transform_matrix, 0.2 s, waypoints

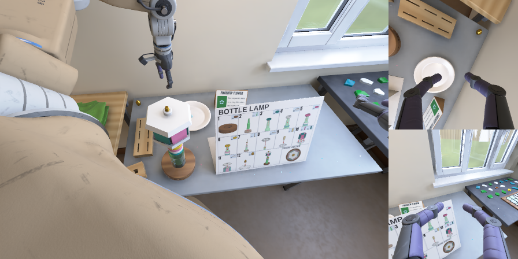R 568 -120 395, 87 35 -34, 37 -93 -1, 38, tips 0 -27 146, 0 27 146. L 414 498 243, 3 19 -98, 32 93 19, 46, tips 0 31 146, 0 -31 147. Base. Head 40 55. Camera 77 47 664, 44 37 -82, 64 -77 0
right matrix: 0.316 0.367 0.875 0.568 0.119 -0.930 0.348 -0.120 0.941 -0.006 -0.338 0.395; gripper: 0.038; thumb: 0.000 -0.027 0.146; index: 0.000 0.027 0.146
left matrix: -0.949 0.315 0.025 0.414 0.314 0.930 0.191 0.498 0.037 0.189 -0.981 0.243; gripper: 0.046; thumb: 0.000 0.031 0.146; index: 0.000 -0.031 0.147
base: 0.000 0.000 0.000
head: 0.698 0.962

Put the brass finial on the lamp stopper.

right matrix: 0.316 0.367 0.875 0.568 0.119 -0.930 0.347 -0.120 0.941 -0.006 -0.337 0.396
left matrix: -0.759 0.648 0.072 0.408 0.628 0.698 0.345 0.552 0.173 0.307 -0.936 0.214; gripper: 0.045
